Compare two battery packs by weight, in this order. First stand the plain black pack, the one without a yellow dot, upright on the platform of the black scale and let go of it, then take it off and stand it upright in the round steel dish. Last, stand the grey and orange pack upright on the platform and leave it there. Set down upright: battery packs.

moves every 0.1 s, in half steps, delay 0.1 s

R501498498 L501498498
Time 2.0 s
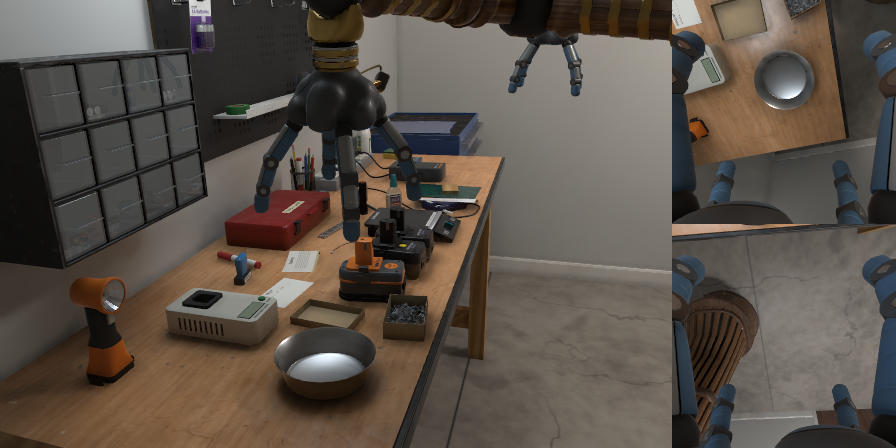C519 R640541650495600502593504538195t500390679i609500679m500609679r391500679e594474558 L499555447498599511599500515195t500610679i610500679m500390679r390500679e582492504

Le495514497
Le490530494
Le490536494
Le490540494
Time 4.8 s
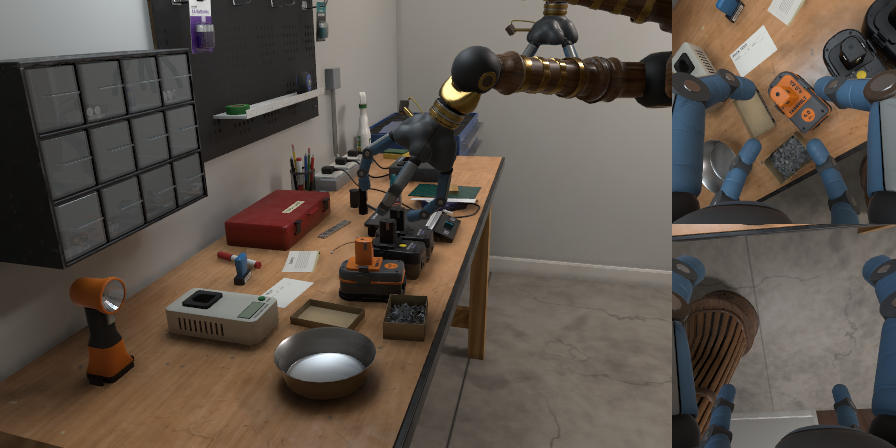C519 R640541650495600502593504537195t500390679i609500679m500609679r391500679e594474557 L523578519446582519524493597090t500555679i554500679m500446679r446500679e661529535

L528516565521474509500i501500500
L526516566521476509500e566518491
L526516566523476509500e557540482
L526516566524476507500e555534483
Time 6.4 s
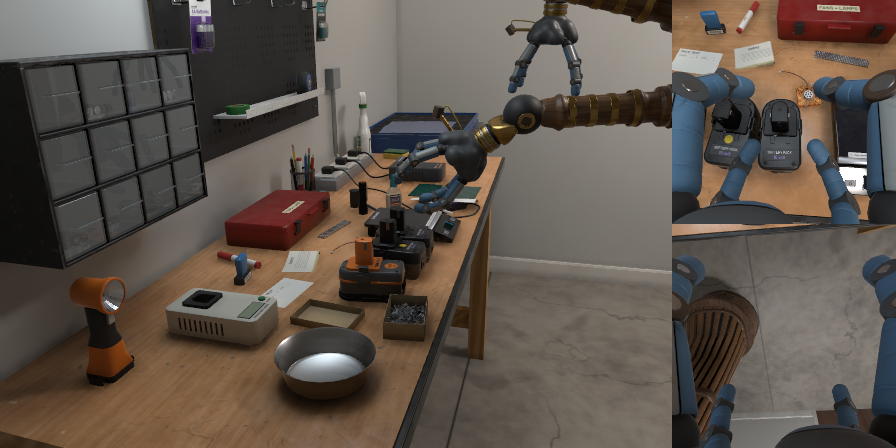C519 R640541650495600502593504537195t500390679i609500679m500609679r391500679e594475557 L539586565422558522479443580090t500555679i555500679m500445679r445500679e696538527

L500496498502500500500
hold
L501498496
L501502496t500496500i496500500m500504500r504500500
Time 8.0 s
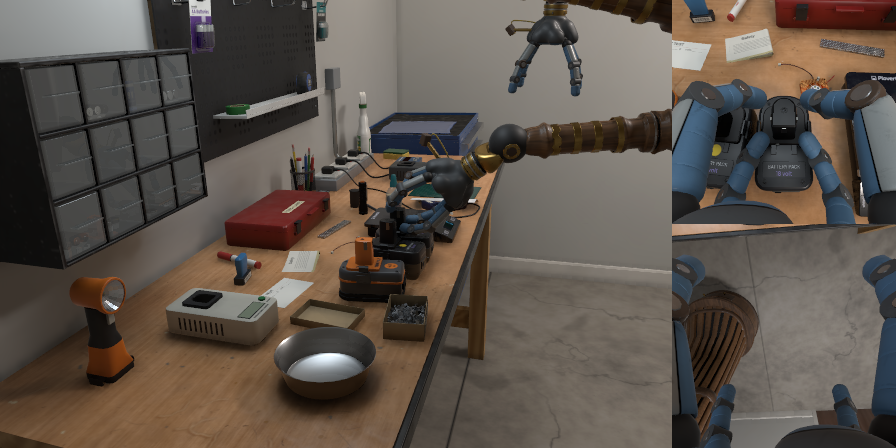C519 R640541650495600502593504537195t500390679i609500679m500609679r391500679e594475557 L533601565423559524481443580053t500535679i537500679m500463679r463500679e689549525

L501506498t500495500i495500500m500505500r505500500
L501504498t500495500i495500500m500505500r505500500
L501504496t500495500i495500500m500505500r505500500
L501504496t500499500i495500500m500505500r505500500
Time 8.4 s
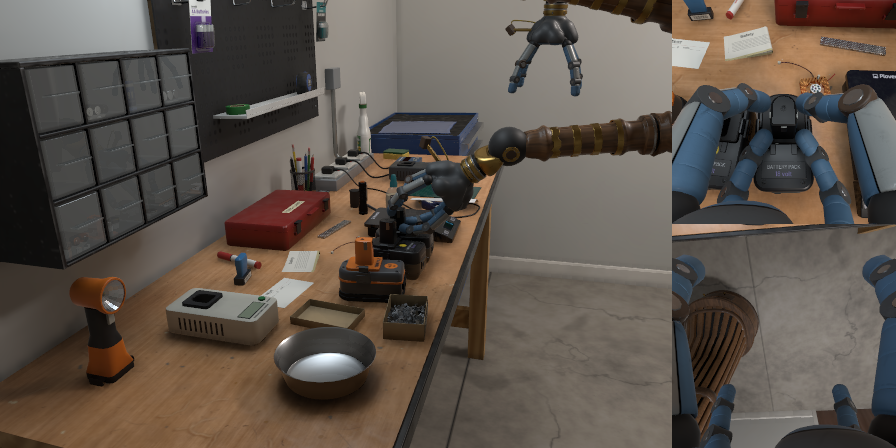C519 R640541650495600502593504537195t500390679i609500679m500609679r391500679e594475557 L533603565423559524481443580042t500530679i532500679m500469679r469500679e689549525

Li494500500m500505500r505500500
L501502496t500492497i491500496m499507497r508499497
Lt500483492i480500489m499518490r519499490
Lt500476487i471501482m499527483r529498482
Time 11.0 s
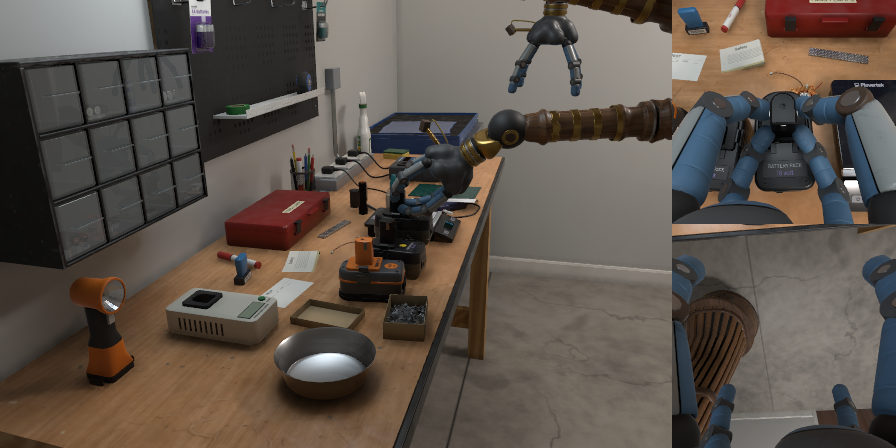C519 R640541650495600502593504537195t500390679i609500679m500609679r391500679e594475557 L533591572425560528485443581033t500527678i525496677m503474677r475503676e688541528

L507460589500516498500
L505466591500518498500
L508474593500518500500t501479488m488526484r524483485
L506486587500516500500
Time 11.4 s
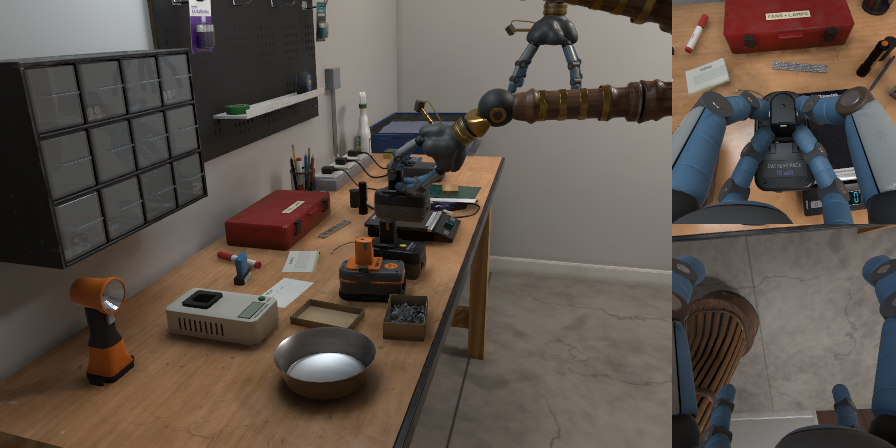C519 R640541651495600502593504537195t500390679i609500679m500609679r391500679e594475557 L534584593429561536494444583033t500527678i525495677m503474677r475503677e681535532

L506496579502514500500
L505506563502512500500
L505514548502510500500t501479488m487526484r524482484
L505514530
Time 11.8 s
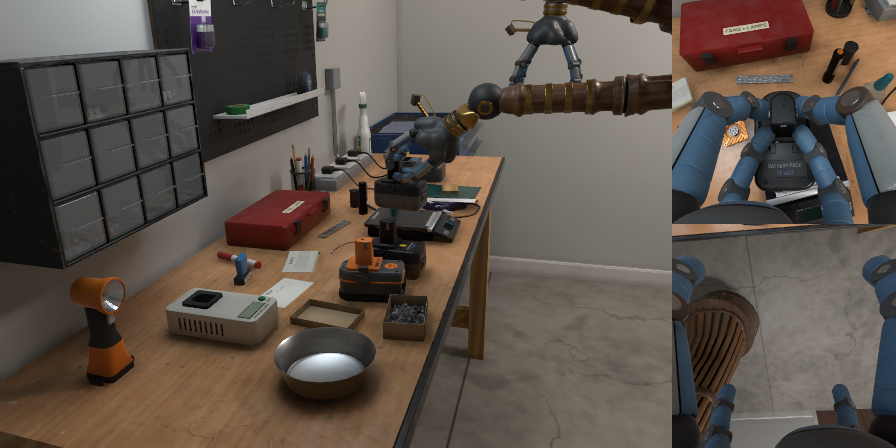C519 R640541650495600502593504537195t500390679i609500679m500609679r391500679e594475557 L534586611434562543502445583033t500527678i525495677m503474677r475502677e675534533

L506508515
Lt501479488m486527483
L501496496500500500500
hold
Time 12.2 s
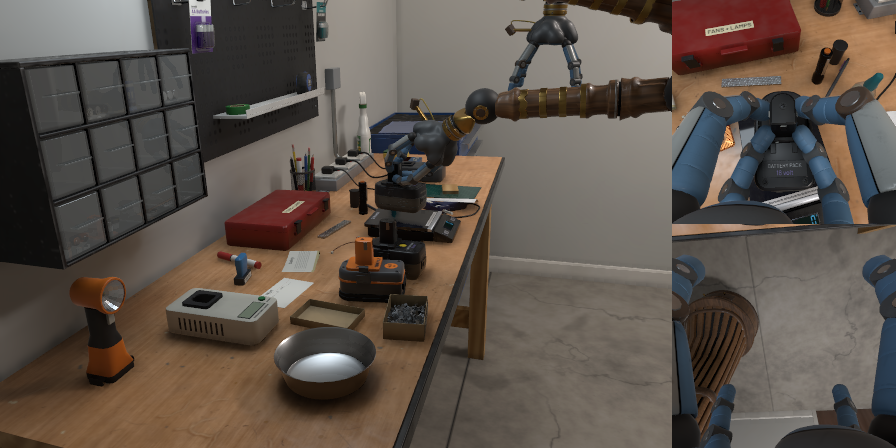C519 R640541650495600502593504537195t500390679i609500679m500609679r391500679e594474557 L535587613434561543503444583033t500527678i525495676m503474677r475502677e674535533

hold
L503496497t501479488m485527483
hold
L503502495
L503510493
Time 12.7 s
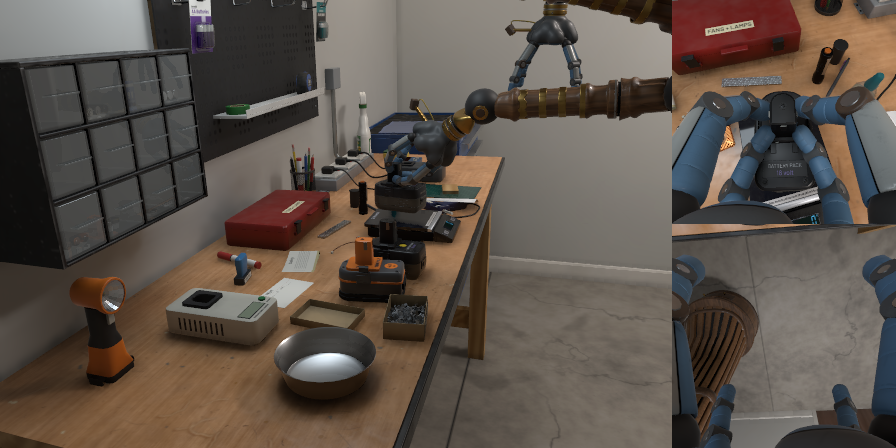C519 R640541650495600502593504537195t500390679i609500679m500609679r391500679e594474557 L535588613434561543503444583033t500527678i525495676m503474677r475503677e674535533

L503516493t501479488i477520486m484527483
L501518496500502500500
L501514496t501479488m483527483
L503510495t501479488r525482484
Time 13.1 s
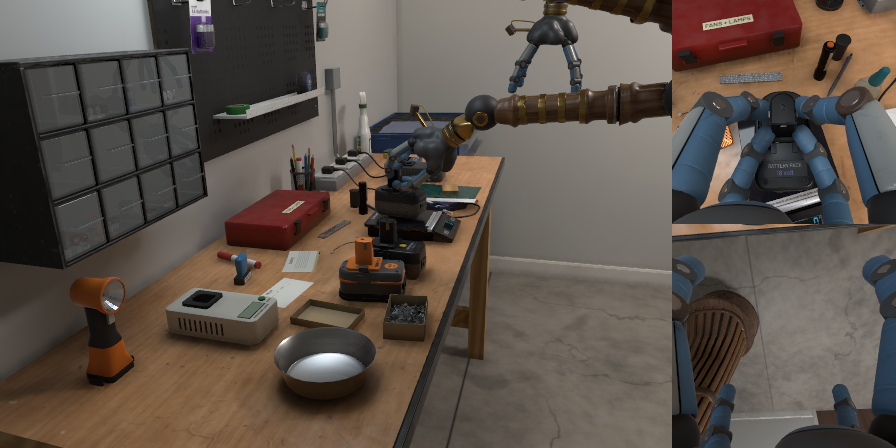C519 R640541650495600502593504537195t500390679i609500679m500609679r391500679e594475557 L534592613434562543503445583033t500527678i525495676m502474677r475503677e673538532

L503506497t501479488
L503504497t501479488
L503502495t501479488
Lt501479488m482527483
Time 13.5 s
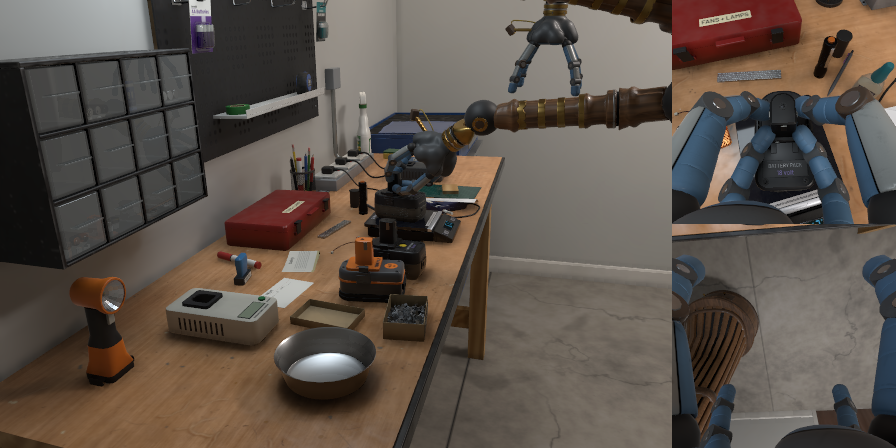C519 R640541650495600502593504537195t500390679i609500679m500609679r391500679e594474557 L535594613434561544504444583033t500527678i525495676m503474677r475503677e673539532

Lt501478488
Lt501478488
L499504496t501481490i479512488m491525485r523490486
Lt501492496i491507496m496510495r510495495
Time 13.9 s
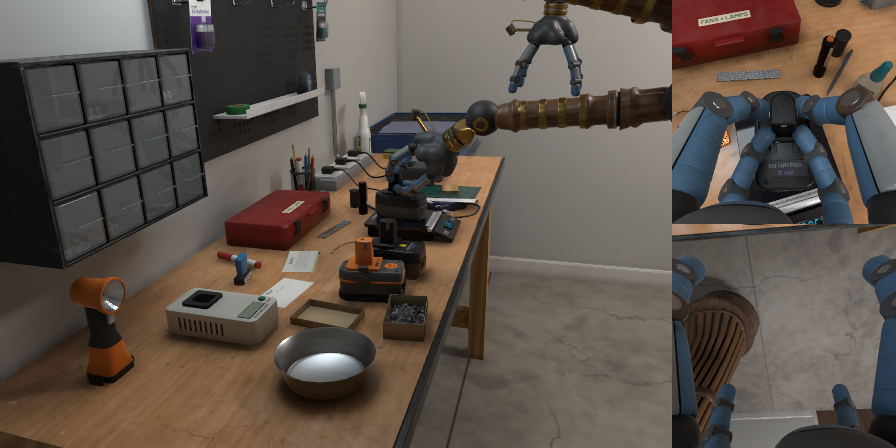C519 R640541650495600502593504537195t500390679i609500679m500609679r391500679e594475557 L535594613434561544504444583033t500527678i525495676m502474677r475503677e673539532

L499502494t500501500i500501500m500499500r499500500
L497500495t500501500i501500500
L499498494t500501500i501500500m499498500r498499500
L499494496t500501499i502501500m499497500r498498500
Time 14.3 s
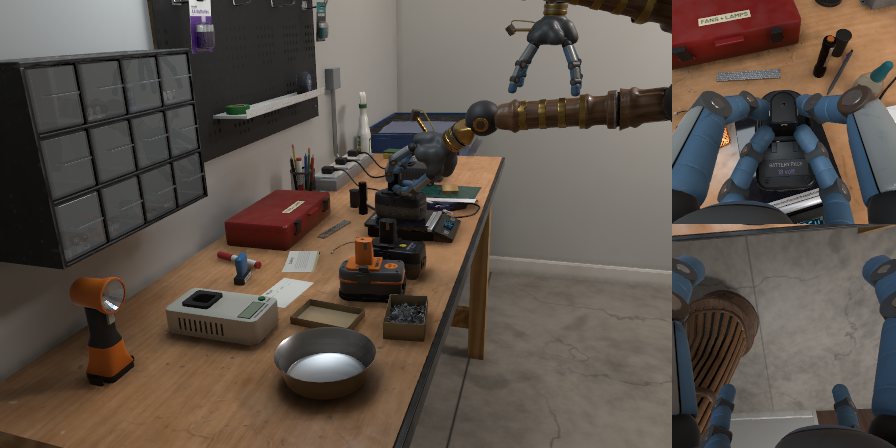C519 R640541650495600502593504537195t500390679i609500679m500609679r391500679e594475557 L535594613434561544503445583037t500529678i527495677m503473677r474504677e673539532

L501492496t500504499i504501500m499495500r495498500
L501490496t500511500i513504501m499489501r487497501
L503488495t500519500i518504501m498483501r479497501
L503486497t500519501i520503502m498480502r479498502
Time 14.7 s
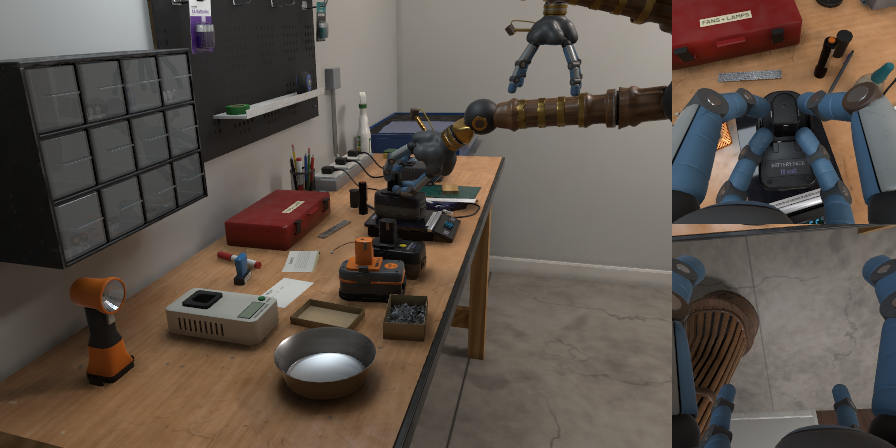C519 R640541650495600502593504537195t500390679i609500679m500609679r391500679e594475557 L534593613434561544503445583053t500538678i535497677m502465677r465501677e673538532

L503482497t500514500i516502501m499483501r484499501
L505474495t500506501r488499501
L509464494t500502500i505501500r495500500
L514454489r499500500
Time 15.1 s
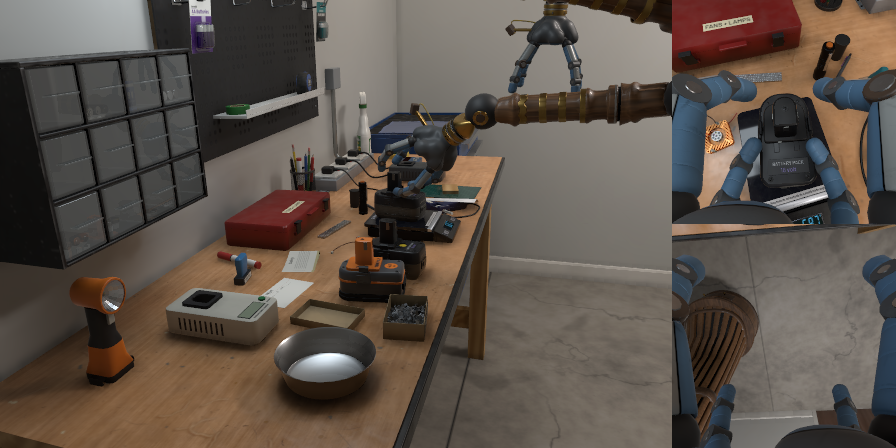C519 R640541650495600502593504537195t500390679i609500679m500609679r391500679e594475557 L535589613434562544503445583089t500555679i553500679m500446679r445500679e675536533

L519446483
L521450483e518502496
L519460485e511510495
L512480491
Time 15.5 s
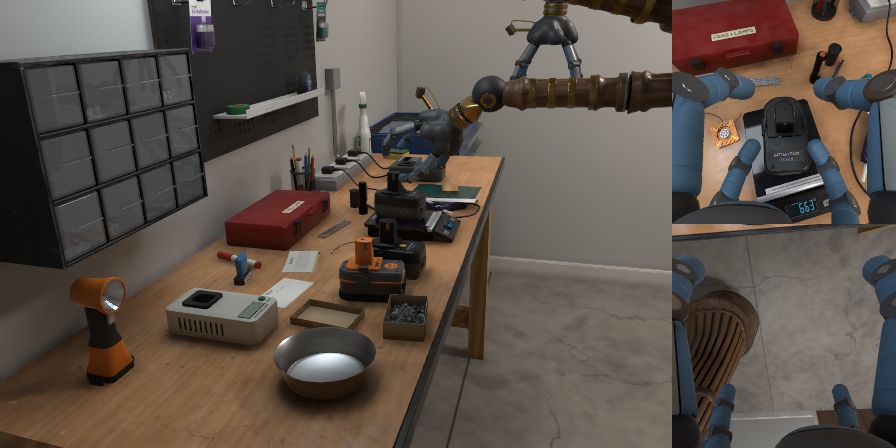C519 R640541650495600502593504537195t500390679i609500679m500609679r391500679e594474557 L539578610434561544503445583090t500555679i554500679m501445679r445500679e680535532

hold
hold
L499498496
hold
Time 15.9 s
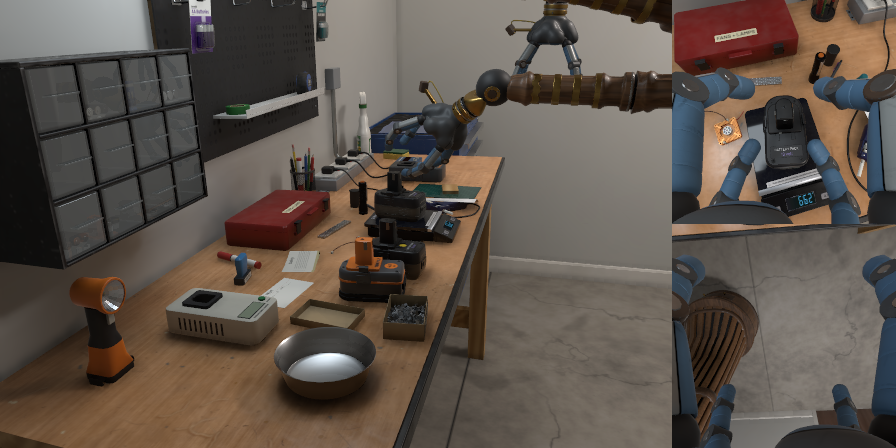C519 R640541650495600502593504537195t500390679i609500679m500609679r391500679e594475557 L540577610434562544503445583090t500555679i554500679m500445679r445500679e680534532

hold
L500504500502496501500t500496500i496500500m500504500r504500500
L499512502505494505500i495500500m500505500r505500500
L495524505506492509500t500496500i495500500r505500500
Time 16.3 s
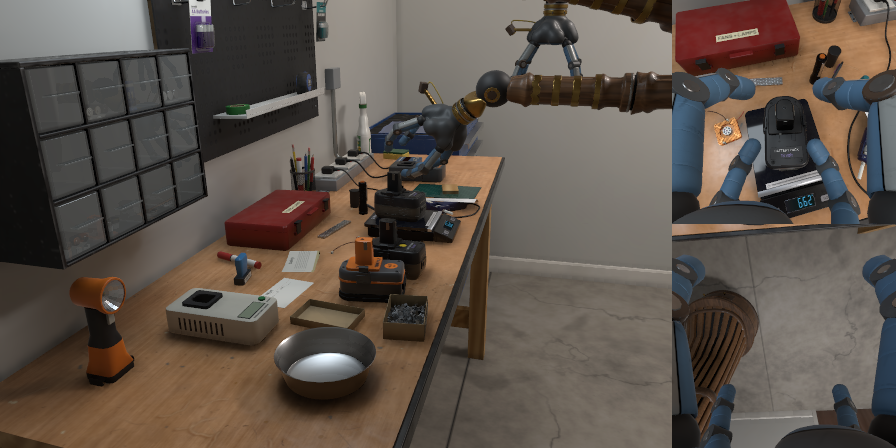C519 R640541650495600502593504537195t500390679i609500679m500609679r391500679e594474557 L539578610432560543502443582084t500552679i551500679m500448679r448500679e680536532

L492532508506492509500t500496500i495500500m500505500r505500500
L488536509504494507500t500496500i495500500m500505500r505500500
L485536508503496505500t500496500i495500500m500505500r505500500
L489530505t500496500i495500500m500505500r505500500
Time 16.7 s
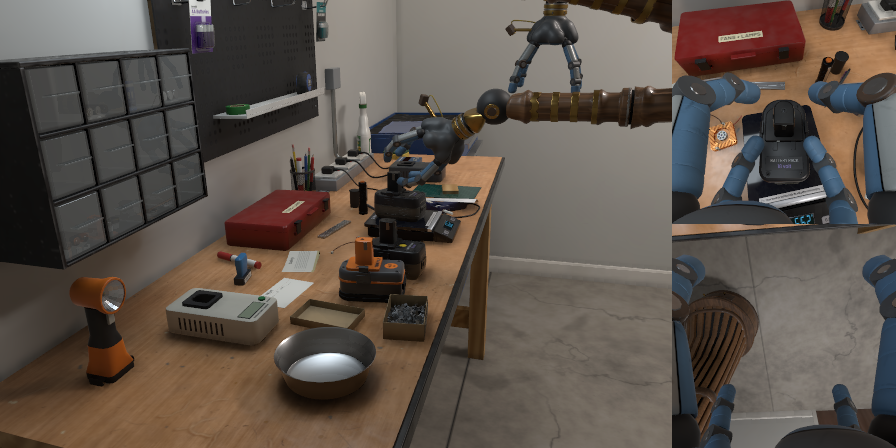C519 R640541650495600502593504537195t500390679i609500679m500609679r391500679e594475557 L536586613427555541501441581073t500547679i546500679m500454679r454500679e678541530

L492524502t500496500i495500500m500505500r505500500
L494516499t500496500i495500500m500505500r505500500
L498512500t500496500i495500500m500505500r505500500
L500508498t500496500i495500500m500505500r505500500
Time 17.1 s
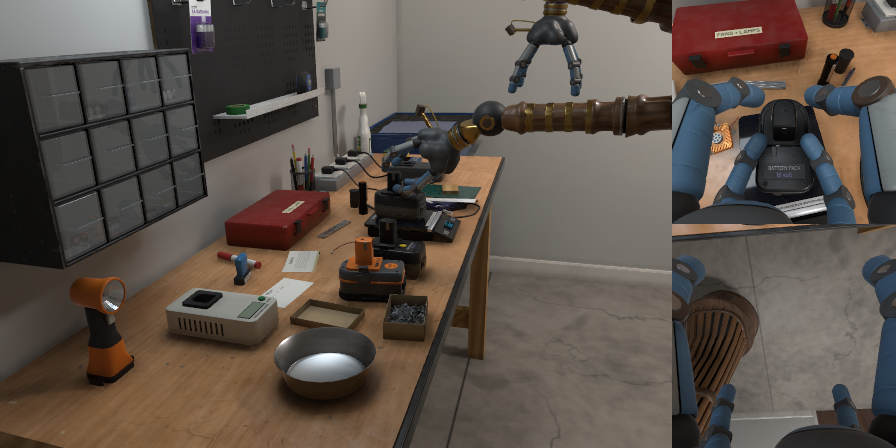C519 R640541650495600502593504537195t500390679i609500679m500609679r391500679e594474557 L535591613427555541501441580062t500542678i540500679m500460679r459500679e676544530

L501506498t500496500i495500500m500505500r505500500
L501506498t500496500i495500500m500505500r505500500
L503506497t500496500i495500500m500505500r505500500
L501504496t500496500i495500500m500505500r505500500
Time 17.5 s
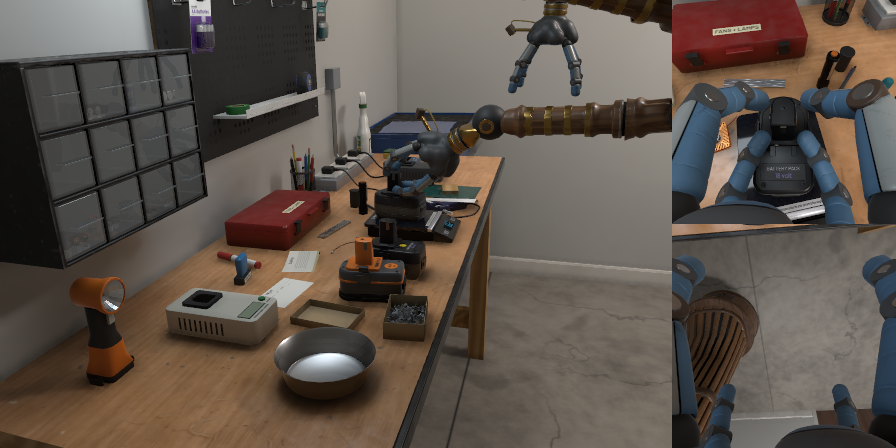C519 R640541650495600502593504537195t500390679i609500679m500609679r391500679e594474557 L535593614427554541501440580051t500536678i534500679m501466679r466500679e675544529

L501504496t500496500i495500500m499505500r504500500
Lt500496500i495500500m499505500r504500500
Lt500496500i499500500m499504500r504499500
L501500498t500496500m499499500r499499500
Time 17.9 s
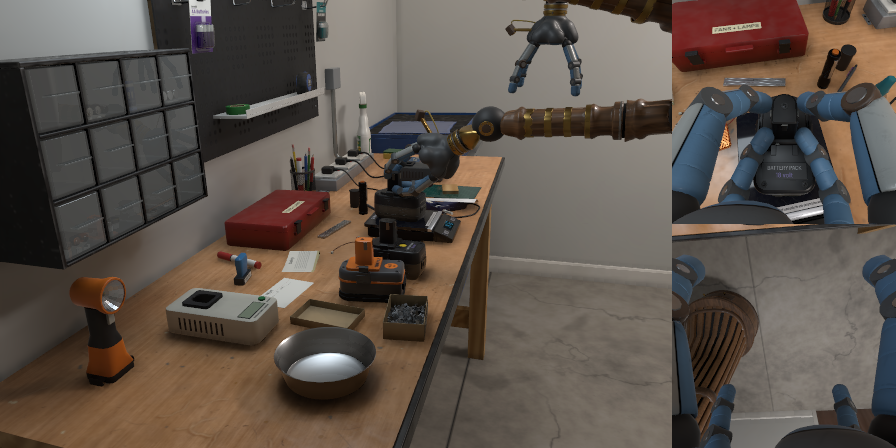C519 R640541650495600502593504537195t500390679i609500679m500609679r391500679e594475557 L535593613427554542501440580042t500532679i531500680m501471679r470501679e675545529

Lt500496498i491500496m499507497r506499497
Lt500489494i478500490m499519491r518499491
Lt500482490i469500483m499529484r528499485
Lt500480489i471502483m498529483r529498483
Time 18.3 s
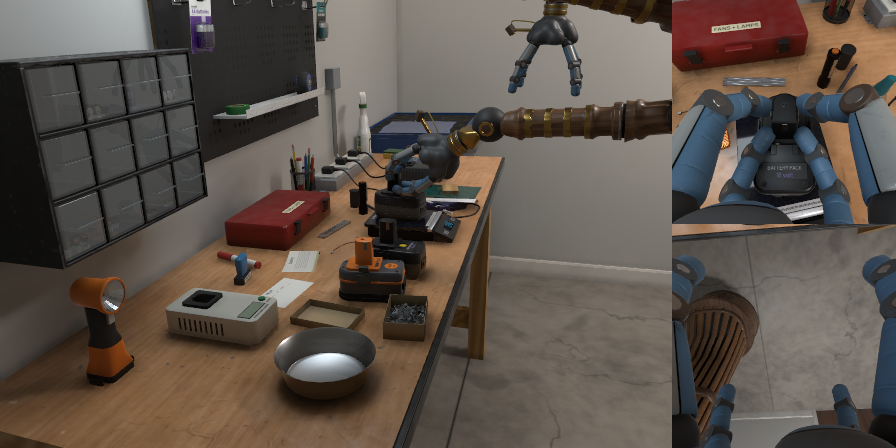C519 R640541650495600502593504537195t500390679i609500679m500609679r391500679e594475557 L535594614427555541501441580035t500530678i524496677m503475677r473503677e675545529

Li476506485m496526484r527496484
L503494497i478509487m495525485r526494485
Li478510487r525493485
Li478511487m494524486r525492485
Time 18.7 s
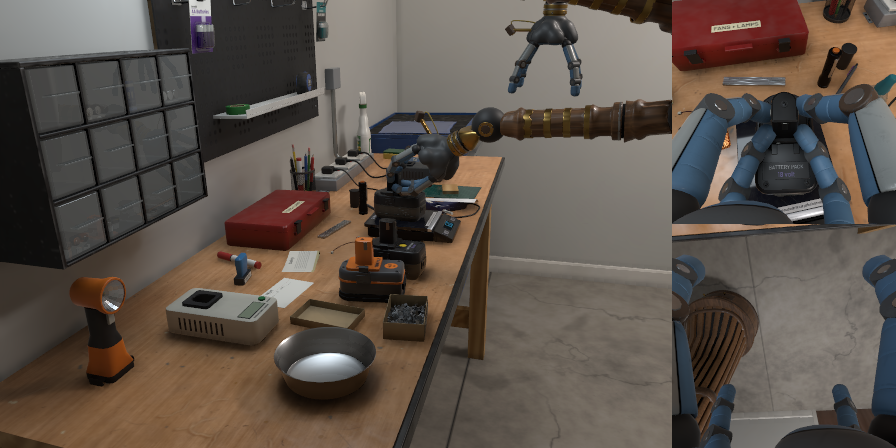C519 R640541650495600502593504537195t500390679i609500679m500609679r391500679e594474557 L535594614427555541501441581033t500529677i522495676m503476676r475504676e675545529

hold
Lt500481490i478513487m493524485r526491485
L503492495
Li478515488m492524486r526490485
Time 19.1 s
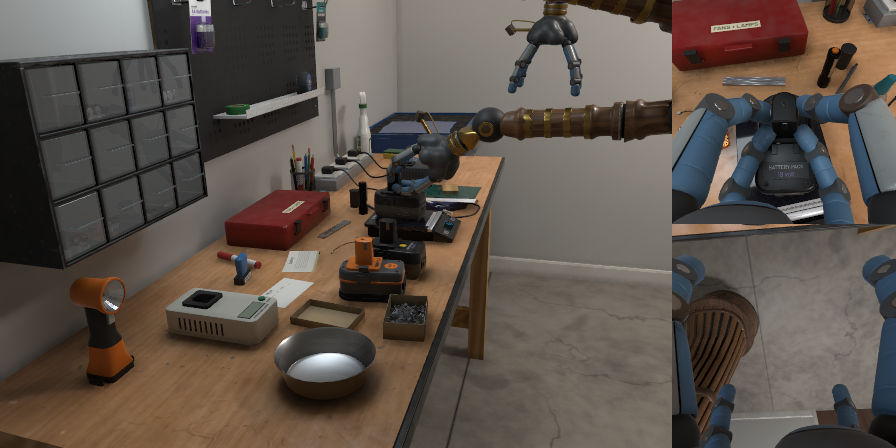C519 R640541650495600502593504537195t500390679i609500679m500609679r391500679e594474557 L535594614427555541501441581033t500529677i522495676m503476676r475504677e675545529

hold
Li478517487r526489484
hold
L501490496t500481489i479518486m491525485r526488484
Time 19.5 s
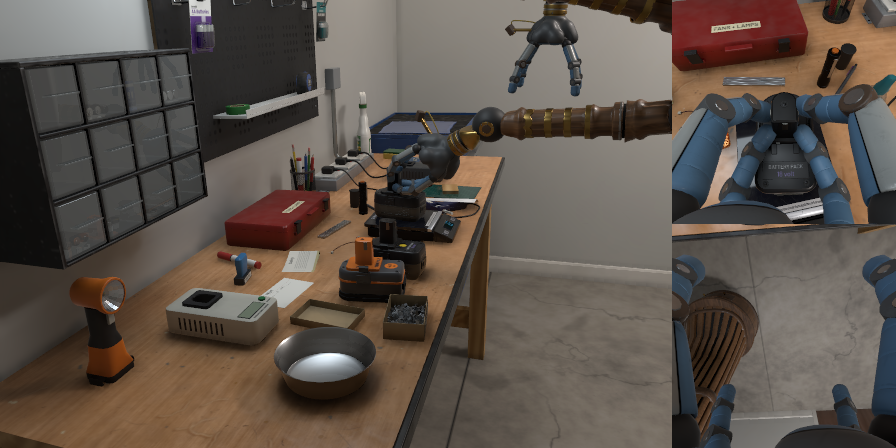C519 R640541650495600502593504537195t500390679i609500679m500609679r391500679e594474557 L535594614427555541501441580033t500529677i523495676m503476677r475504677e675545529

L501482496
L500468492i479520487m490524485r527487484
L500452484
L496436468
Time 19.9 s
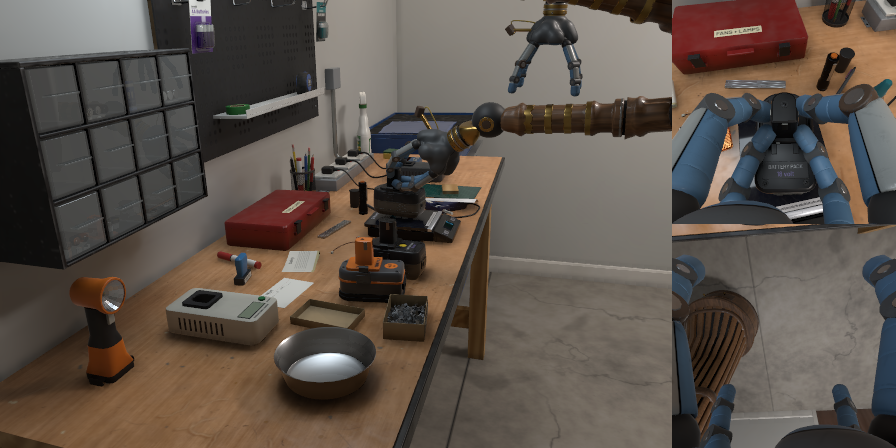C519 R640541650495600502593504537195t500390679i609500679m500609679r391500679e594474557 L534588612427554542501441580033t500529677i523495676m503476677r475504677e676543530

L490430451m489524485r527486483
L483430430
L480438414
L475448405m488525485r528485483
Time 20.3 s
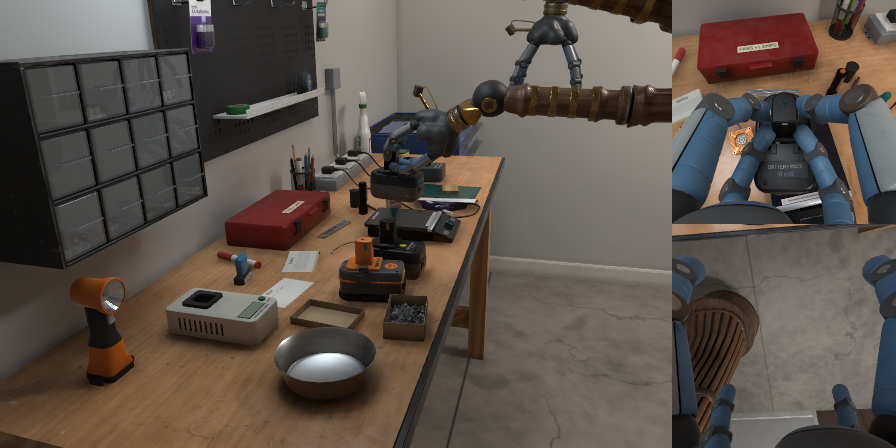C519 R640541650495600502593504537195t500390679i609500679m500609679r391500679e594474557 L531574599427554542502440580033t500529677i523495676m503476677r475503677e680541530

L474456399e490498502
L473462395
L473468395500498498500i479521487m487525484r527484482
L473474393
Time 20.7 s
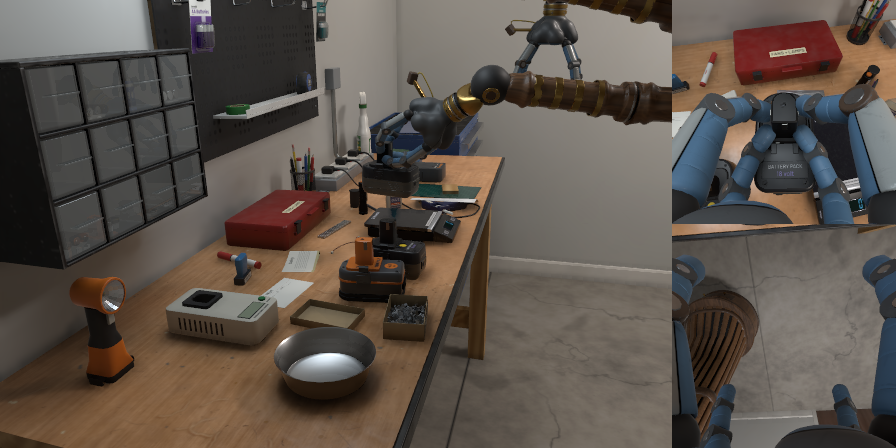C519 R640541650495600502593504537195t500390679i609500679m500609679r391500679e594474557 L525567577428555542501440580033t500529677i523495676m503476677r475503677e678542530

L472478392
L472484390498500500500m486525484r527483483
L472488390
L472492392500500498500
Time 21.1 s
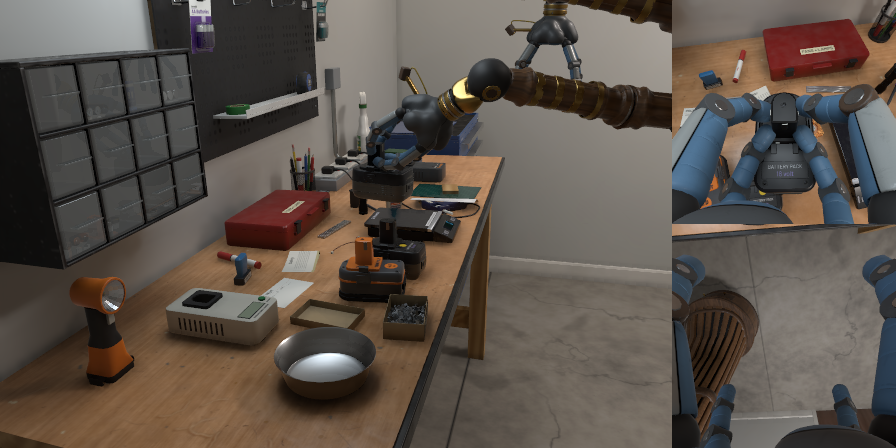C519 R640541650495600502593504537195t500390679i609500679m500609679r391500679e594474557 L519563554428555541501441581033t500529677i523495676m503476677r475503677e672546529

L472494392i480521488m485525484r527482483
L473498393
L473500393
L472502392
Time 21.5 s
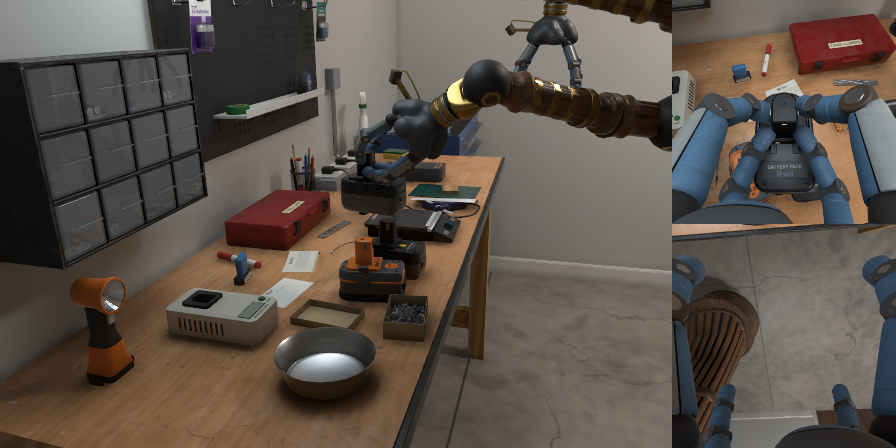C519 R640541650495600502593504537195t500390679i609500679m500609679r391500679e594474557 L512564531428556541501441581033t500529677i523495676m503476677r474503677e661550528

L472504392
L475508393t500481489m484526483
L475510393500500498500
L475512393
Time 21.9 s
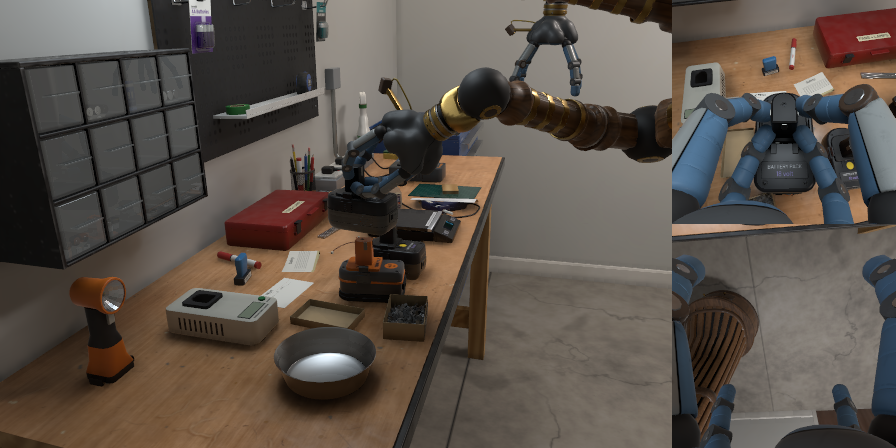C519 R640541650495600502593504537195t500390679i609500679m500609679r391500679e594474557 L506566508429556541500441581033t500528677i523495676m503476677r474503677e646554525

L473514393
L473518395
L475520395
L475524395498502500500
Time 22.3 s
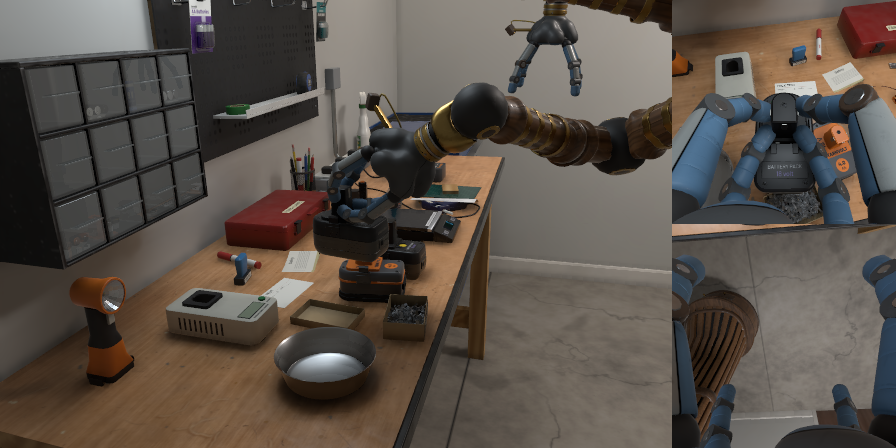C519 R640541650495600502593504537195t500390679i609500679m500609679r391500679e594474558 L500571486429557541500441581033t500528677i523495676m503475677r474503677e629558519

L475528397
L476530399500500500500
L476534399
L478534407
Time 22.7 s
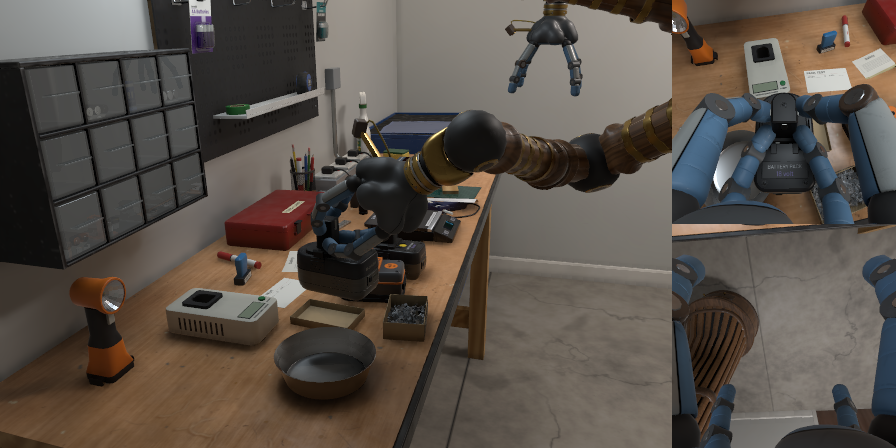C519 R640541650495600502593504537195t500390679i609500679m500609679r391500679e594474558 L494578464429557542501442581033t500528677i523495676m503476677r474503677e613563508

L482534416e444512454
L486530431
L489524447
L493516463500500498500
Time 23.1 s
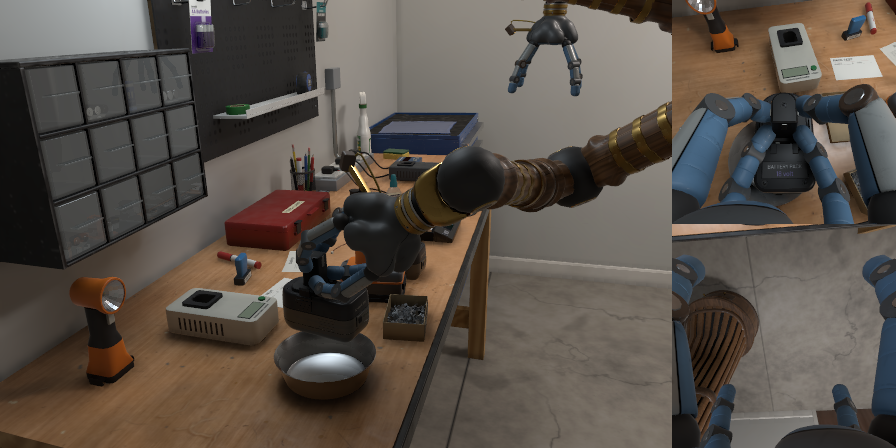C519 R640541650495600502593504537195t500390679i609500679m500609679r391500679e594474558 L490586449429557542501442581033t500528677i523495676m503475677r474503677e603566499

L498508476
L501502485
hold
hold
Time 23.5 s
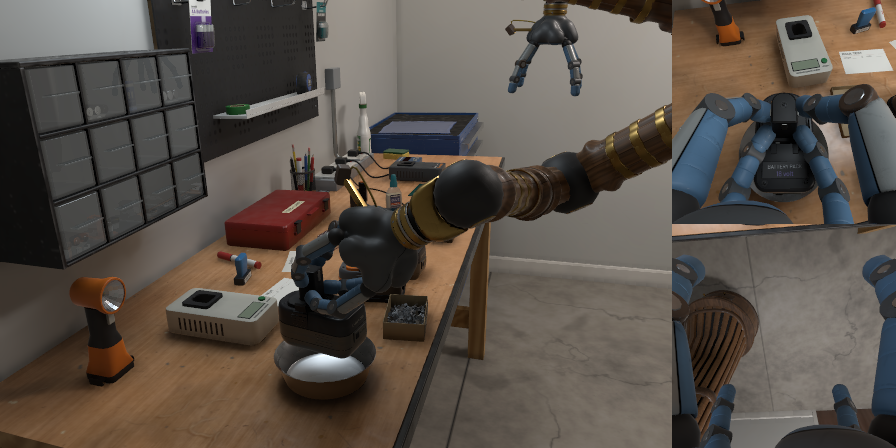C519 R640541650495600502593504537195t500390679i609500679m500609679r391500679e594474558 L489588445430558542501442581033t500528677i523495676m503475677r474503677e601567496

L504496499
hold
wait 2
L502498500
hold
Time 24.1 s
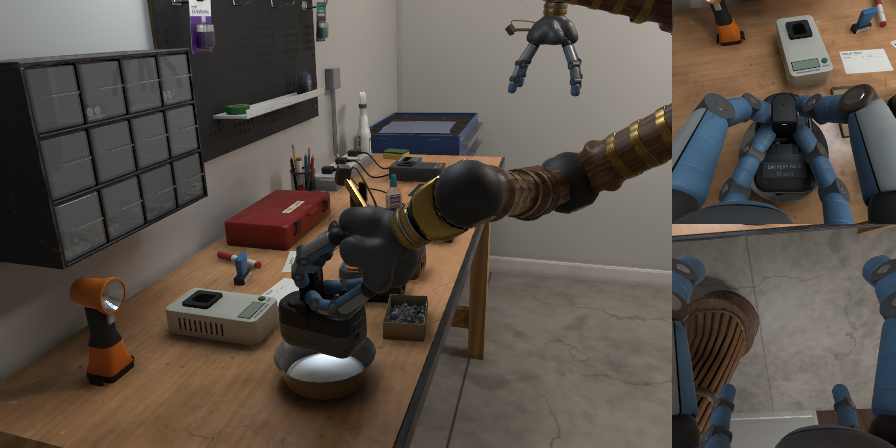C519 R640541650495600502593504537195t500390679i609500679m500609679r391500679e594474558 L489588445430558542501442581033t500528677i523495676m503475677r474503677e601567497

L502498500
hold
hold
L507504496500498502500
L511512493501496504500
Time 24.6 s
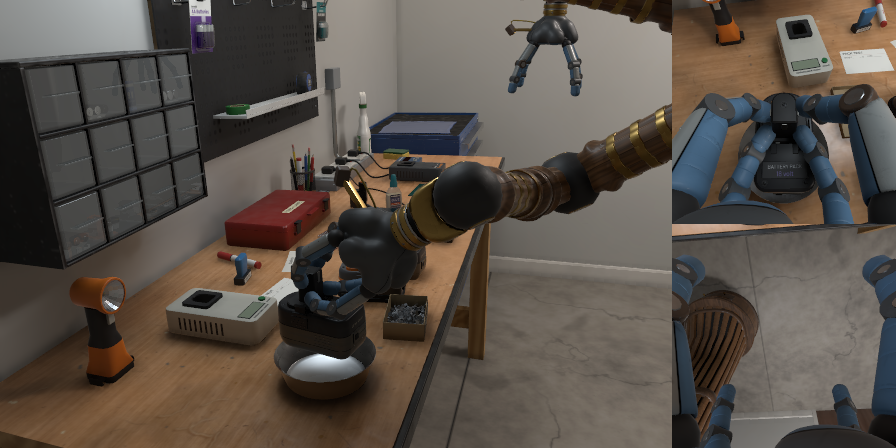C519 R640541650495600502593504537195t500390679i609500679m500609679r391500679e594474558 L489588446429557542501442581033t500528677i523495676m503476677r474503677e602568497

L511520493
L510522491500498502500
L511524493
L509522494
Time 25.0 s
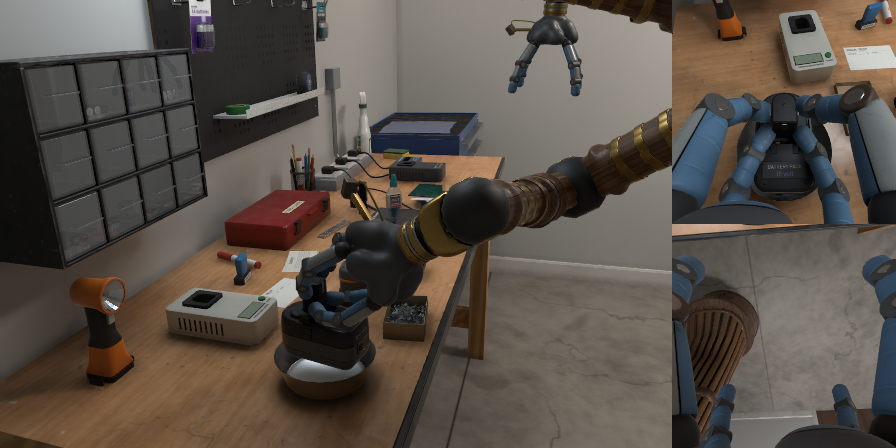C519 R640541650495600502593504537195t500390679i609500679m500609679r391500679e594474558 L490594444428556540500442581033t500528677i523495676m503475677r474503677e605571497

L507518496
L507514496
L505510497
L503508497
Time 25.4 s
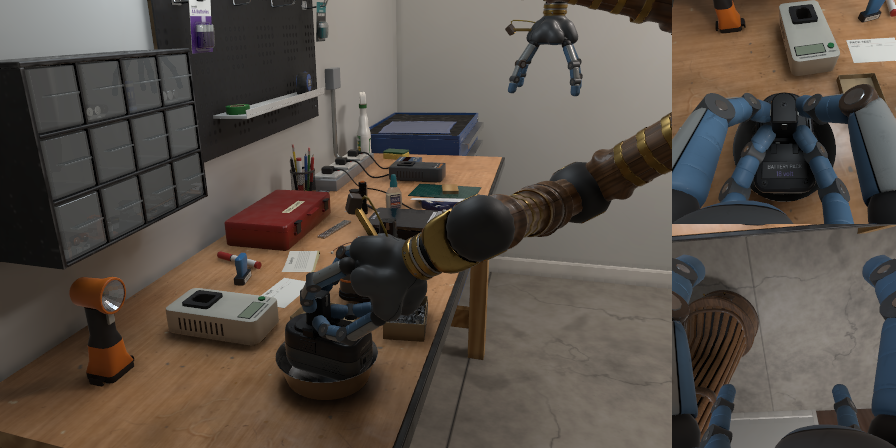C519 R640541650495600502593504537195t500390679i609500679m500609679r391500679e594474558 L491599444428556540500442581033t500528677i523495676m503475677r474503677e607572496

L503504497
L503502497
hold
hold
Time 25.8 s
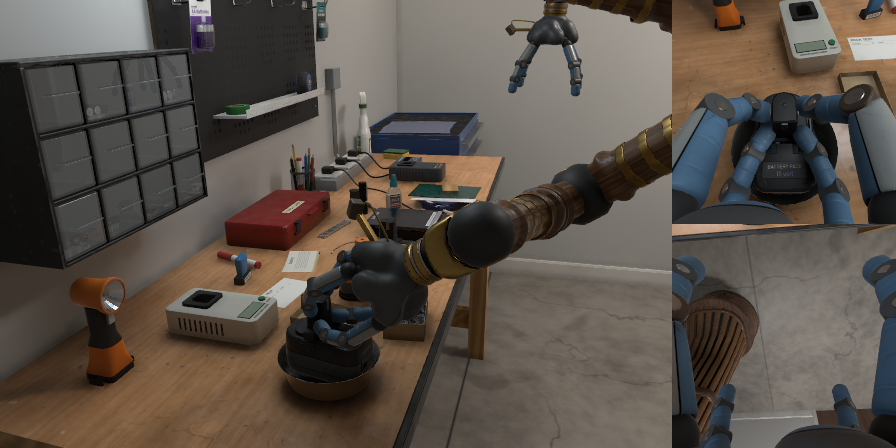C519 R640541650495600502593504537195t500390679i609500679m500609679r391500679e594474558 L491600444427556540500442581034t500529677i523495677m503476677r475503677e607573496

L501504498t500490495i489509495m494514493r515492492
L501502498t500499500i499500500m500501500r501500500
L501500498t500501500i501500500m500499500r499500500
L501498498t500501500i501500500m499498500r498499500
L501496498t500502500i502501500m499498500r498499500
L500492498i502501500m499497500r497499500
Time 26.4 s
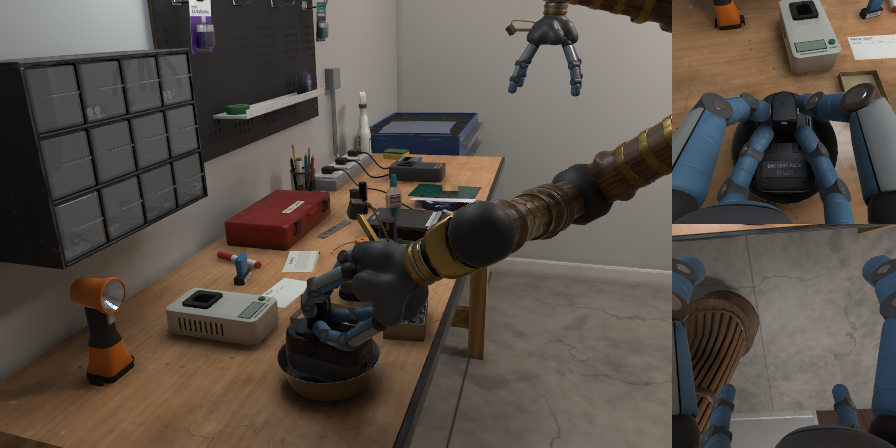C519 R640541650495600502593504537195t500390679i609500679m500609679r391500679e594474558 L492599444428556540500442581039t500532678i525494677m504473677r472504677e607573496

L501490498t500510500i514504501m497487501r488498501
L501490498t500519500i521505501m497482501r479496501
L503486497t500521501i523504501m497479501r479497501
L503482497t500515501i518502501m499483501r482498501
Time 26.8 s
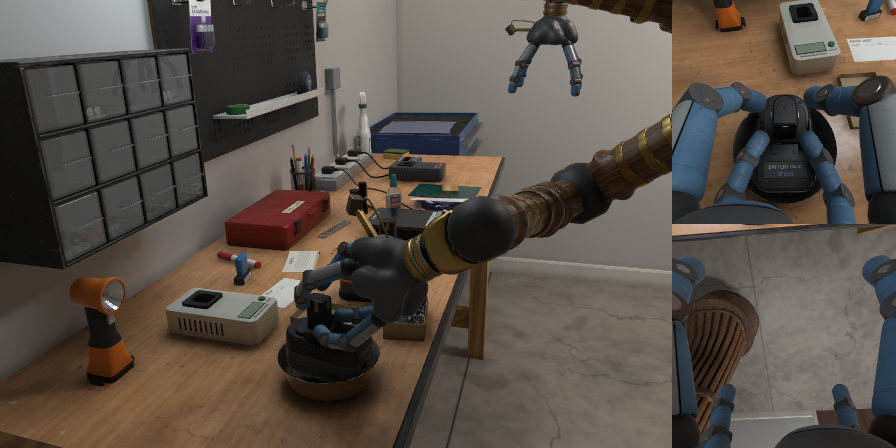C519 R640541650495600502593504537195t500390679i609500679m500609679r391500679e594474558 L492597444428556540500442581073t500550678i544499678m501457678r455501678e606572496

L507476496t500505501m499488501r489499501
L513466493r495500500
L518454490r499500500
L520448489m500499500
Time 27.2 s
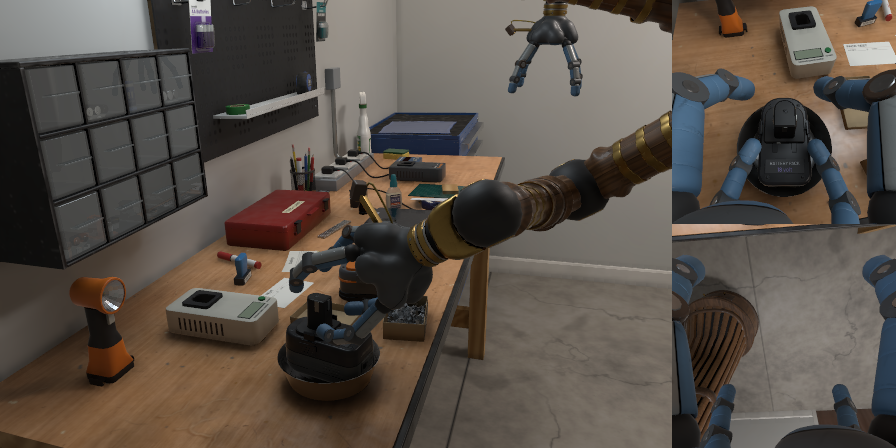C519 R640541650495600502593504537195t500390679i609500679m500609679r391500679e594474558 L494590443427556540500442581090t500555679i554499679m500445679r445500679e605570497

L515456503500498500500
L511468522500496500500
L515476546500492500500
L522480567500490498500
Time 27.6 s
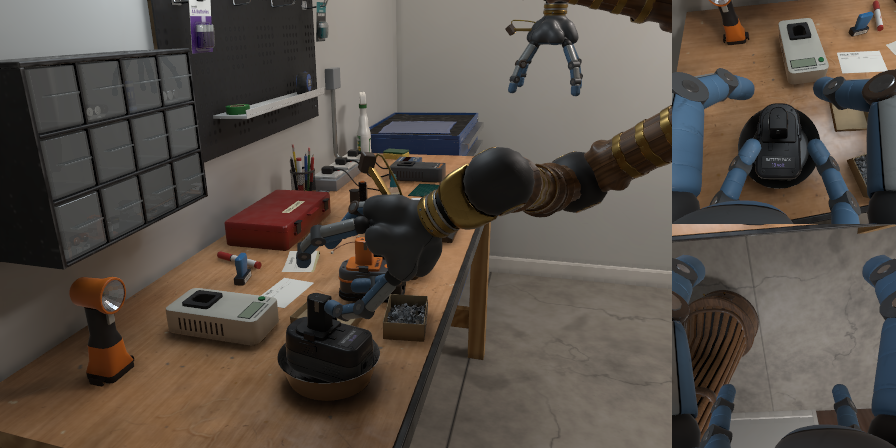C519 R640541650495600502593503537195t500390679i609500679m500609679r391500679e594474558 L497582447426556537497442581090t500555679i554499679m500445679r445500679e609567502

L528486584500488498500
L530492593500488498500e594472568
L531496597499486496500e602468564
L531500595499486496500e606470555
